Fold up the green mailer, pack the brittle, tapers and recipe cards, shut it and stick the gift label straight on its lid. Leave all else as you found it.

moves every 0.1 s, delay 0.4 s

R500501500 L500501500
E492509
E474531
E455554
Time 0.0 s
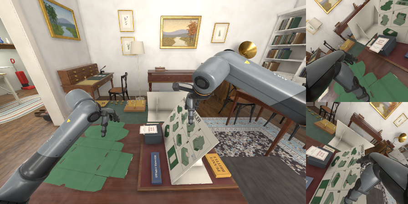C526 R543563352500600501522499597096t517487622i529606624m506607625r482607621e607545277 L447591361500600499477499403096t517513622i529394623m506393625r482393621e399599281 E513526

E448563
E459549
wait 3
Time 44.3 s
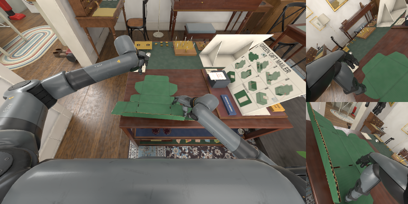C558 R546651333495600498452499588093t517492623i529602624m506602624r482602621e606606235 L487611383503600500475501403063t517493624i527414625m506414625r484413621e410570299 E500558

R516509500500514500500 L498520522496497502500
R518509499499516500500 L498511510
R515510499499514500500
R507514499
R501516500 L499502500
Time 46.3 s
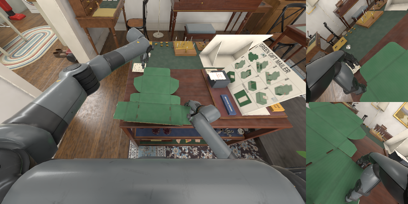C558 R563662334494600503500497600093t517492623i529602624m506600625r482602621e594612223 L488624408498599483483483403063t517493624i527414625m506414625r484413621e443567313 E500558

R500513493t501505501 L501503497 B505500500
R500513491 L501503495 B509500500
R500513489m500506500 L500504493 B511500500
R500513488 L500504491 B512500500
R500513488 L501503491 B512500501
R500513490 L501503492 B511500501
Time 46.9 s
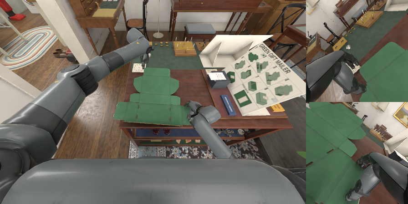C557 R563662333494600503500497600092t517493623i529602624m506602625r482602621e594612222 L488624407497599483483483403063t517493624i527414625m506414625r484413621e441567313 E500558

R500513493t502504501 L500503495 B508500500
R500513496m500507500 L501503499 B504500500
R500512498
Rm500503500
Rm500502500 L501502501
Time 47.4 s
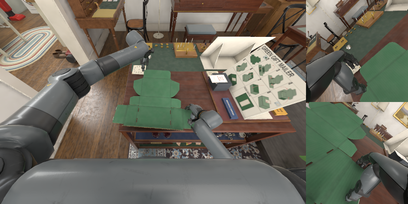C558 R563662326494600502500498600095t516492623i529602624m506605625r482602621e594610216 L488624401498599483483483403063t517493624i527414625m506414625r484413621e433570310 E500558

Rm500501500
Rt502504501
Rm500500501
Rm500499501
hold
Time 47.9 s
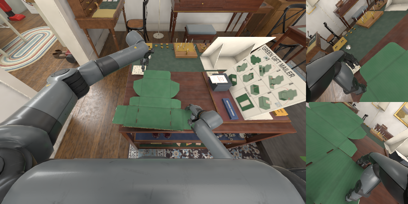C558 R563662326494600502500498600095t517492623i529602624m506605624r482602621e594610216 L488624400498599483483483403063t517493624i527414625m506414625r484413621e433570310 E500558

Rm500498501
hold
R500504501500500500500m500497501 L502509504500501500500
R500508501 L505520507500502500500
R500510501m500496501 L507528509500503500500
Rm500498500 L508529509500503500500
L508529509500503501500
L508529510500503501500
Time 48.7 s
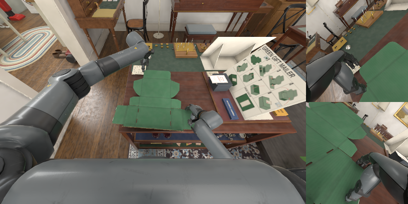C558 R563662326494600502500498600095t517491622i529602625m506603625r482602621e594610215 L489628401497598483482483403063t517493624i527414625m506414625r484413621e435571310 E500558

L506524502499503500500
Rt501506501m500497501 L502514489498501501500
L498499482498500501500
L497483483
L499473485499500500500e468491499
